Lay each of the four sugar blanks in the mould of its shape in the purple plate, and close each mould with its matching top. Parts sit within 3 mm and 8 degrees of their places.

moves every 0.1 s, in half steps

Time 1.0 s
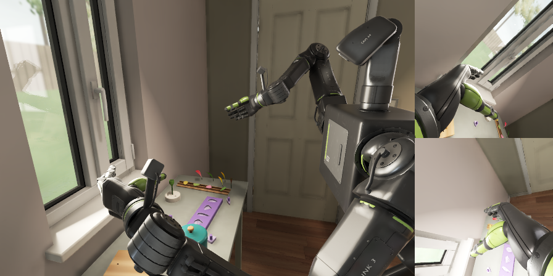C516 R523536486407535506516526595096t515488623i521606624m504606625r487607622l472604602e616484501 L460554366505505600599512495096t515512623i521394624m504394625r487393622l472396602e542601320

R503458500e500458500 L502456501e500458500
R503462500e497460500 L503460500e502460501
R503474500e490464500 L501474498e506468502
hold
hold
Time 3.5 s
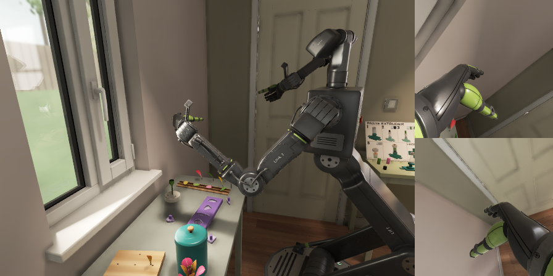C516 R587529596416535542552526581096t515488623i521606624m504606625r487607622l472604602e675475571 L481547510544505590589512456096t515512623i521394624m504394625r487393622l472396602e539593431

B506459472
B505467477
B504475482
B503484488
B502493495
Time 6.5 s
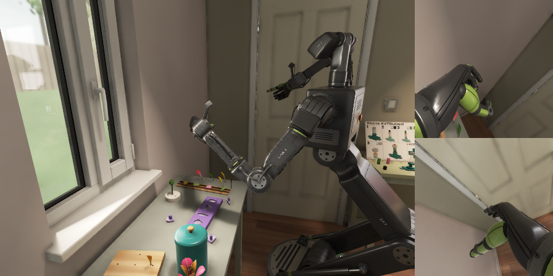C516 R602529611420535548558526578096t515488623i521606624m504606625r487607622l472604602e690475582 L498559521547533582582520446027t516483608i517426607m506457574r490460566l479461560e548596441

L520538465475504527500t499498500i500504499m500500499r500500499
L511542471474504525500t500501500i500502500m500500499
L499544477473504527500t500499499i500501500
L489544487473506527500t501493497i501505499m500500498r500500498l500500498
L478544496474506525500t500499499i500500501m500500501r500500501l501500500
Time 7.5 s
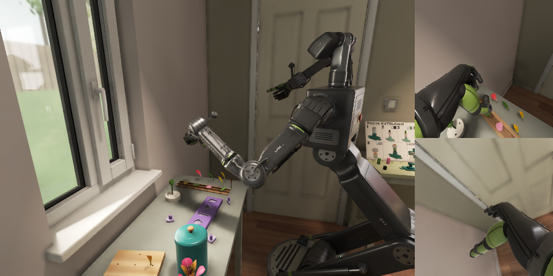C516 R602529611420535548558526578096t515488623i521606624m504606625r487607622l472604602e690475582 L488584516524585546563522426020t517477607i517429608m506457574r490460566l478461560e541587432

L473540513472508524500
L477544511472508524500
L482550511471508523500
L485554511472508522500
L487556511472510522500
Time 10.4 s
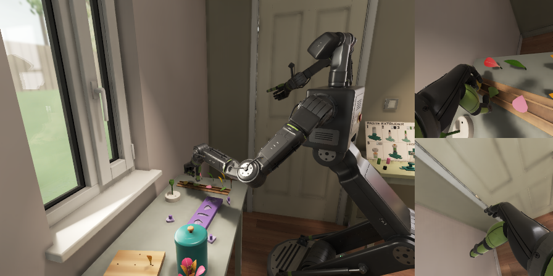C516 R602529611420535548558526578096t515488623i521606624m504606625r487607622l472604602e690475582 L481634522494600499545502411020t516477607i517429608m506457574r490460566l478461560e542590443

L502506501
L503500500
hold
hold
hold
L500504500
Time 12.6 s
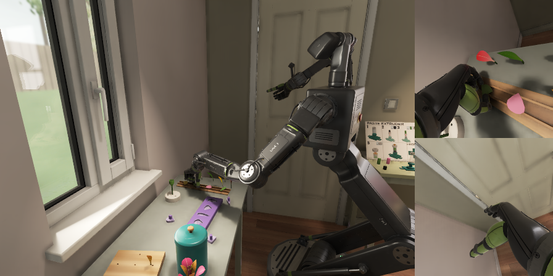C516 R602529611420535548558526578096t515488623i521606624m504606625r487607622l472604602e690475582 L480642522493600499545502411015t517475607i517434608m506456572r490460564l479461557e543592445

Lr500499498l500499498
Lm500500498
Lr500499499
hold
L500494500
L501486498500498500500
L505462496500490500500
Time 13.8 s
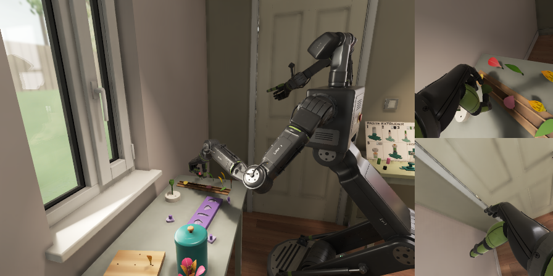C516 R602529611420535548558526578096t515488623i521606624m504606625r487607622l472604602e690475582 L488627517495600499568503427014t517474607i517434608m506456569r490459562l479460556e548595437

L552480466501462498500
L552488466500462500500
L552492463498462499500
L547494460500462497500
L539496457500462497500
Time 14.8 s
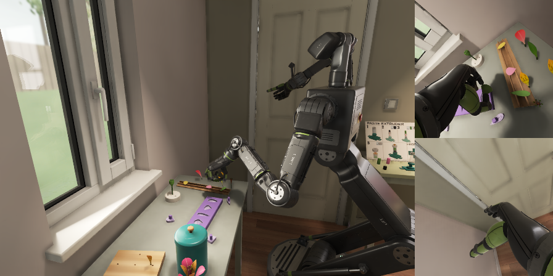C516 R602529611420535548558526578096t515488623i521606624m504606625r487607622l472604602e690475582 L508623492497600496600502491014t517474607i517434608m506456569r490459562l479460556e567604428

L491504441498462499500
L485506439498462499500
L481508439498462499500
L477510441497464500500
L475516439497464500500
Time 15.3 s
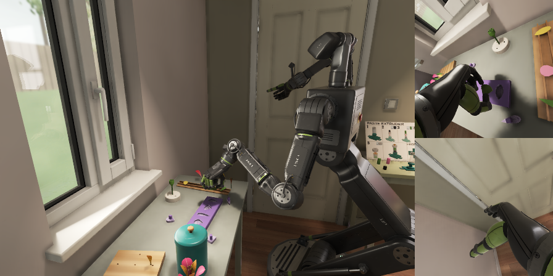C516 R602529611420535548558526578096t515488623i521606624m504606625r487607622l472604602e690475582 L504625475499600495596502527014t517474607i517434608m506456569r490459562l479460556e571605427

L477524441499464502500
L483532453499470502500e509500494
L486538468500478500500
L493532482
L499520494
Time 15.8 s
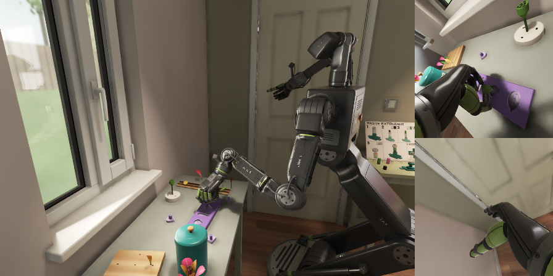C516 R602529611420535548558526578096t515488623i521606624m504606625r487607622l472604602e690475582 L499634464501600495587502549014t517474607i517434608m506456569r490459562l479460556e574606426

L500508500
hold
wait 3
L499500502
hold
L500500500500498500500
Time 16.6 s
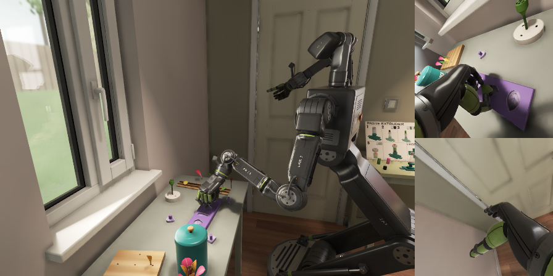C516 R602529611420535548558526578096t515488623i521606624m504606625r487607622l472604602e690475582 L499636464500600495587502548014t517474607i517434608m506456569r490459562l479460556e574606426

hold
L500498500
hold
L497500500500502500500
L496504502500504500500
L496510502500506500500
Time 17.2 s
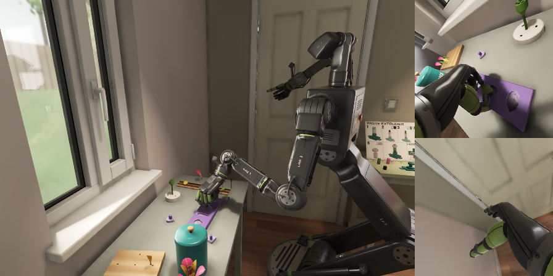C516 R602529611420535548558526578096t515488623i521606624m504606625r487607622l472604602e690475582 L499636464500600495588502548014t517474607i517434608m506456569r490459562l479460556e574606426

L496514502500506500500
L497514500500504500500
L499514502
L502514501500502500500
L502510501
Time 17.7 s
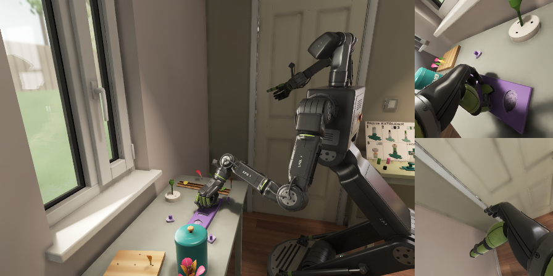C516 R602529611420535548558526578096t515488623i521606624m504606625r487607622l472604602e690475582 L498640464500600494589502545014t517474607i517434608m506456569r490459562l479460556e575606426

L500506500
hold
hold
hold
Lt500499500i500502499
Lt500499500i500501500
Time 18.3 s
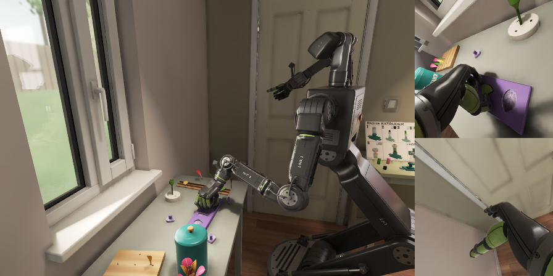C516 R602529611420535548558526578096t515488623i521606624m504606625r487607622l472604602e690475582 L498641464500600495589502545014t517474607i517434608m506456569r490459562l479460556e575606426

Lt500502500i500498500
Lt500504500i500496500
Lt500503500i500495500m500500501
Lt500501500i500497500m500500503r500500502l500500502
Li500499499m500500503r500501503
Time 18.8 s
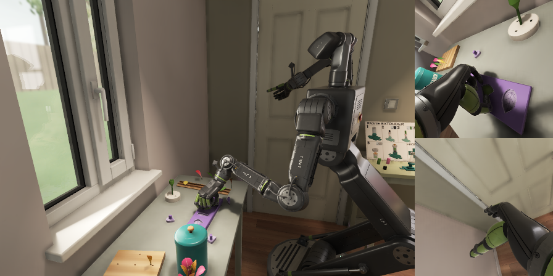C516 R602529611420535548558526578096t515488623i521606624m504606625r487607622l472604602e690475582 L498641464500600495589502545020t517477607i517429608m506457571r490459562l478460556e575606426

L500496500t500499499m500500503r500501503
Lm500500502l500500501
L500496500r500500501
Lr500500501
Ll501501501
hold
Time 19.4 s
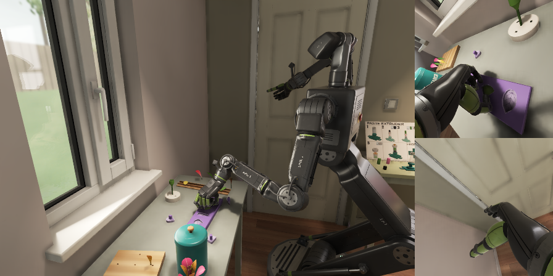C516 R602529611420535548558526578096t515488623i521606624m504606625r487607622l472604602e690475582 L498641464500600495589502545019t517476606i517429607m506457574r490460566l479461559e575606426

L500494500t499501500
L500488500
L502470504500506500500
L502446511500518500500
L500432520500528500500
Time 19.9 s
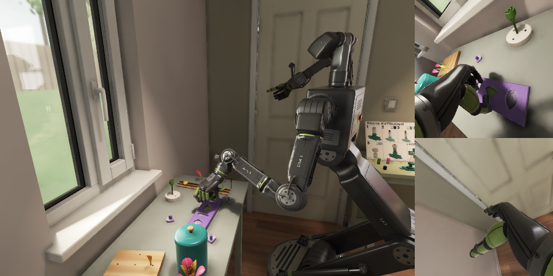C516 R602529611420535548558526578096t515488623i521606624m504606625r487607622l472604602e690475582 L498632466500600495593502536019t516477606i517429607m506457574r490460566l479461559e573605424

L502434528500532500500e467482484
L502444538500534500500
L501454546501536498500
L502460551501536498500
L503464554502536501500
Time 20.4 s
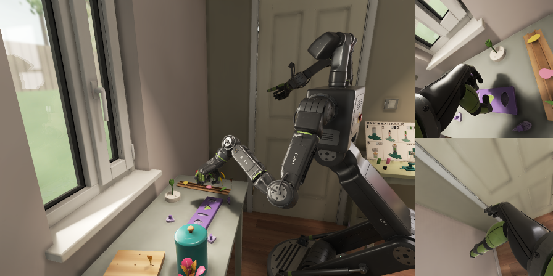C516 R602529611420535548558526578096t515488623i521606624m504606625r487607622l472604602e690475582 L499618478498600495600502504019t516477606i517429607m506457574r490460566l479461559e565601423

L503468554502534501500
L503472554500534500500
L501474553500536500500
L501476553501536498500
L504476552502534501500
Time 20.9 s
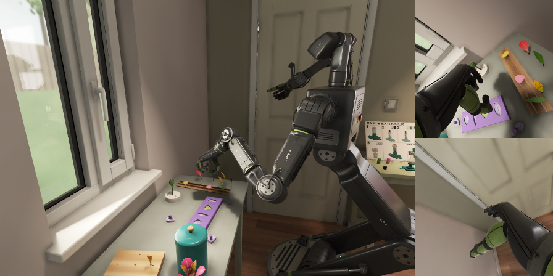C516 R602529611420535548558526578096t515488623i521606624m504606625r487607622l472604602e690475582 L499611493497600496595502470019t516477606i517429607m506457574r490460566l479461559e557599428

L504476552502534501500
L503480554500536500500
L501486556500536500500
L503504554502534501500
L503526547502534501500
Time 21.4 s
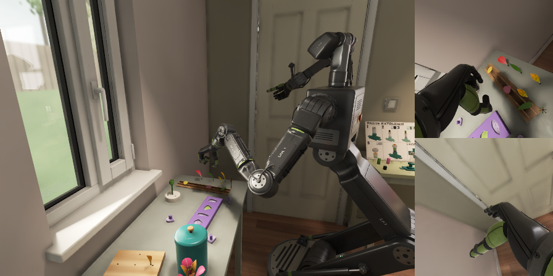C516 R602529611420535548558526578096t515488623i521606624m504606625r487607622l472604602e690475582 L500610508495600497580502440019t516477606i517429607m506457574r490460566l479461559e551596433

L503542537500534500500
L501554526500536500500
L503564517502536501500
L503568510502534501500
L502564504499530502500
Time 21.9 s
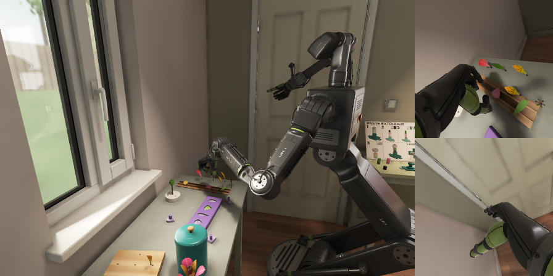C516 R602529611420535548558526578096t515488623i521606624m504606625r487607622l472604602e690475582 L500625514494600498558502419019t516477606i517429607m506457574r490460566l479461559e552596431

L502558501499522502500
L500544500502514501500
L500528500
L500514500500502500500
hold
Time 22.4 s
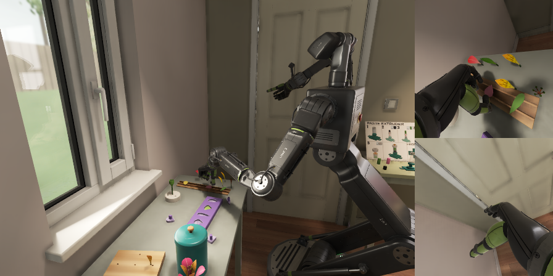C516 R602529611420535548558526578096t515488623i521606624m504606625r487607622l472604602e690475582 L500636515493600499548502412019t516477606i517429607m506457574r490460566l479461559e553597430

hold
hold
L501504498
L500512500
L502520501
L502522501
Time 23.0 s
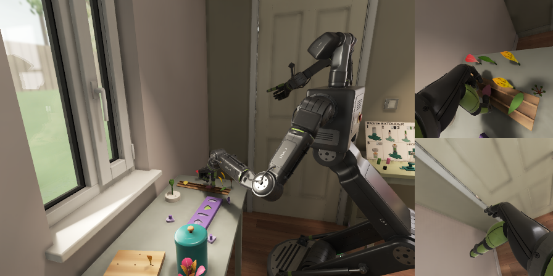C516 R602529611420535548558526578096t515488623i521606624m504606625r487607622l472604602e690475582 L500639515493600499548502412019t516477606i517429607m506457574r490460566l479461559e554597431

L500522500
L500518500
L501512498
L501504498
hold
L500502500498500499500t501496501i500504501
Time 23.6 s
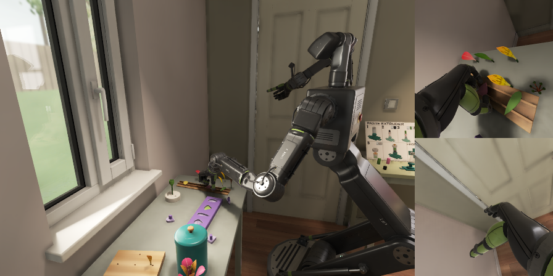C516 R602529611420535548558526578096t515488623i521606624m504606625r487607622l472604602e690475582 L500643515493600499548502412019t516477606i517429607m506457574r490460566l479461559e555598431

hold
Lt501496500i500505500
Lt501497500i501505500
Li501505500
Lt500502500i500501500
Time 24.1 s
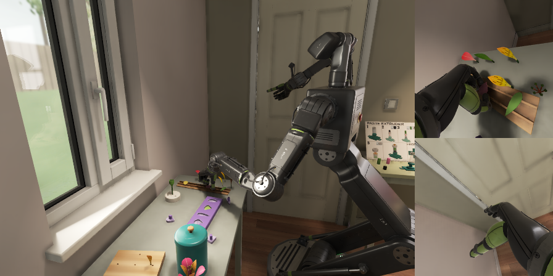C516 R602529611420535548558526578096t515488623i521606624m504606625r487607622l472604602e690475582 L499642515493600498548502412014t517474607i518434608m506457574r490460566l479461559e554598432

Lt500500499i500501499m500500499r500500498l500500499
Lm500500497r500500497l500500498
Lt500498500i500502500
Lm500500497r500499498l500499498
hold
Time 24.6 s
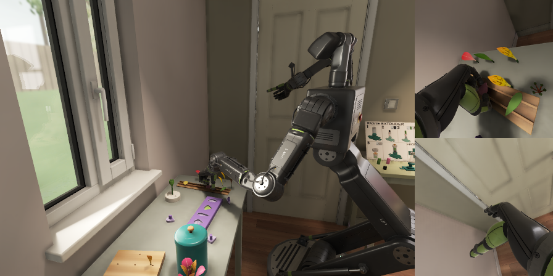C516 R602529611420535548558526578096t515488623i521606624m504606625r487607622l472604602e690475582 L500642515494600498548502412013t517474606i517434608m506457570r490459563l478460556e554598432

L501502498
L501498498
L502490497500502500500
L504466491500508500500
L507440483500518500500
L515434466500528500500
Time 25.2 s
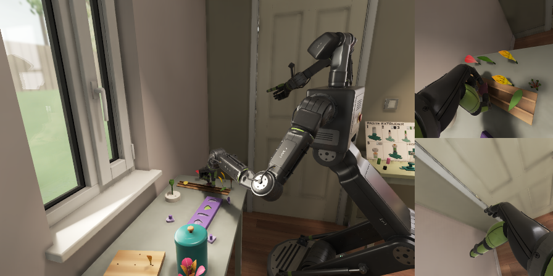C516 R602529611420535548558526578096t515488623i521606624m504606625r487607622l472604602e690475582 L500636513493600499541501409013t517474607i517434608m506457570r490459562l478460556e552595428

L524442451500534497500
L529458440500536497500
L531472434500536497500
L531482434500536497500
L528488434500536497500
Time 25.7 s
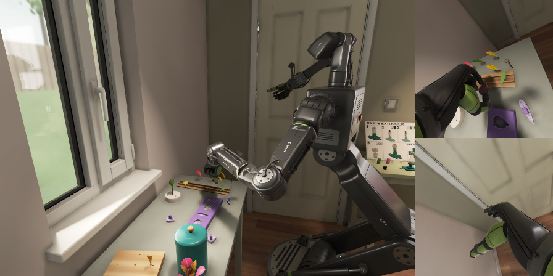C516 R602529611420535548558526578096t515488623i521606624m504606625r487607622l472604602e690475582 L508625497494600500509501400013t517474607i517434608m506457570r490459562l478460556e550583410

L524494433500536497500
L520494433501536498500
L511496431501536498500e512468464
L504496431498536499500e507474473
L497498433498536499500
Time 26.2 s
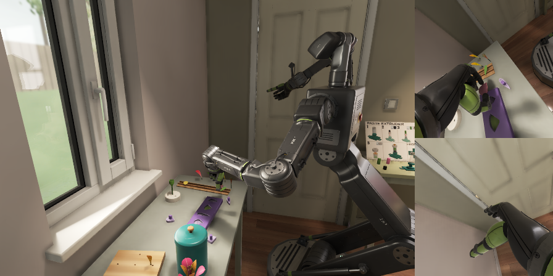C516 R602529611420535548558526578096t515488623i521606624m504606625r487607622l472604602e690475582 L512624478495600502474501403013t517474607i517434608m506457570r490459562l478460556e552573398

L488500435500538500500
L480502436500538500500
L475502437500536500500
L468504439500536500500
L461504442500536500500
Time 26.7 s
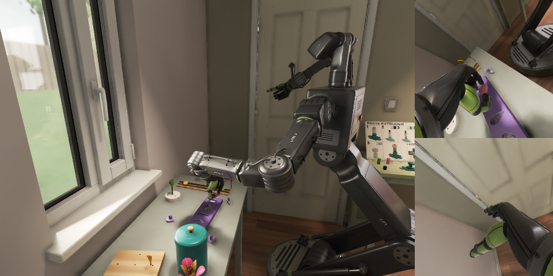C516 R602528611420535548558525578096t515488623i521606624m504606625r487607622l472604602e691475582 L506625461497600504443502418013t517474607i517434608m506457570r490459562l478460556e550569398

L455506442499538502500
L450510443499538502500
L449518445499536502500
L452526447499534502500
L462536460499528502500
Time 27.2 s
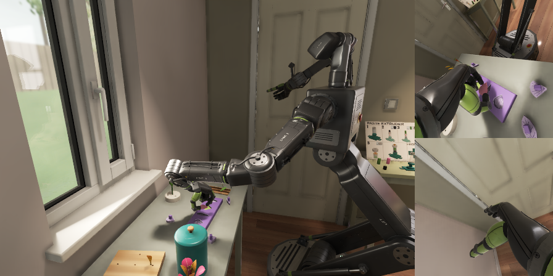C516 R602529611420535548558525578096t515488623i521606624m504606625r487607622l472604602e691475582 L494628446498600506420502440013t517474607i517434608m506457570r490459562l478460556e540570409

L473542473499522502500
L488534486499512502500
L496520495
L500508500
hold
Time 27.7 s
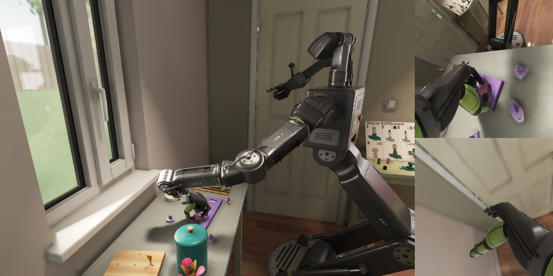C516 R602529611420535548558525578096t515488623i521606624m504606625r487607622l472604602e691475582 L489637441499600506413502451013t517474607i517434608m506457570r490459562l478460556e536572418

hold
hold
L500502500497502500500
L500508503
L499512504
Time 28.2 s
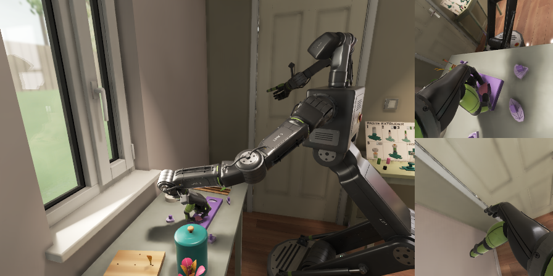C516 R602529611420535548558525578096t515488623i521606624m504606625r487607622l472604602e690475582 L489638441499600505413501451013t517474607i517434608m506457570r490459562l478460556e536572418

L500514503499500502500
L502510501
L502508501
hold
hold
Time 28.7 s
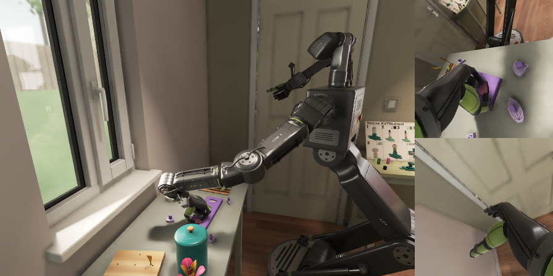C516 R602529611420535548558525578096t515488623i521606624m504606625r487607622l472604602e690475582 L489641441498600504413501451013t517474607i517434608m506457570r490459562l478460556e535573420

hold
L501498498
Lr500500499
Lt500499500i500501500
L502496501t500501500i500499500r500500501
Lt500504500i500497500r500500501
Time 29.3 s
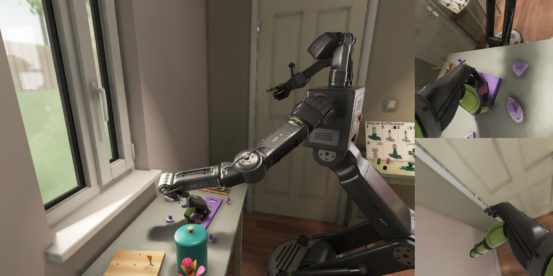C516 R602529611420535548558525578096t515488623i521606624m504606625r487607622l472604602e690475582 L489641441498600504413500451014t517474607i517434608m506457570r490459562l478460556e535573420

Li500496500
Lt500502500m500500502r500500501l500500501
Lm500500503r500500502l500500502
L502496501m500500504
L502494501r500500502
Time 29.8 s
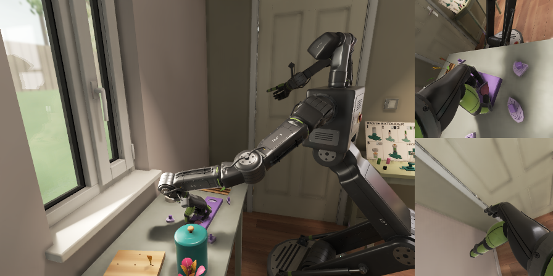C516 R602529611420535548558525578096t515488623i521606624m504606625r487607622l472604602e690475582 L489641441498600504413500451019t517477607i517430608m506457573r490459564l478460558e535573420

Ll500501501
hold
hold
L502488501t498507500i499492499l501500501
L502476504500498500500
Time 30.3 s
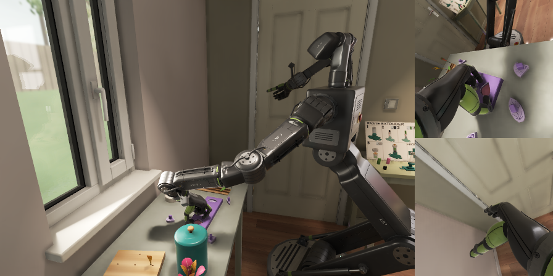C516 R602529611420535548558525578096t515488623i521606624m504606625r487607622l472604602e690475582 L489639441498600504413500451025t516481607i517425608m506457574r490459566l479461559e536573419

L497452518499490502500t499506500
L493432537499482504500t500502500
L489434562501476508500r500501500
L483448584503472510500
L479468599504468508500
